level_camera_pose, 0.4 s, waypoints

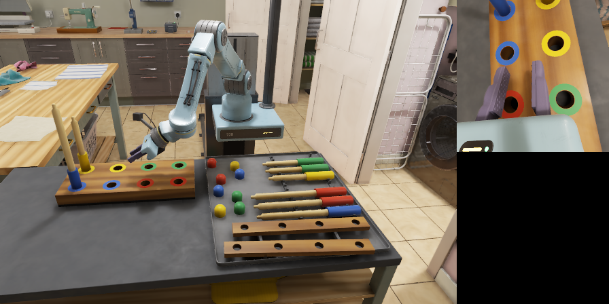R -299 498 860, -84 53 -11, -12 2 99, 31. Base. Camera 1478, 1 49 87, 100 -1 0
R425624465416553489488502599031 B500500500

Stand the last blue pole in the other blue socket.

R461626456437577488487505599031
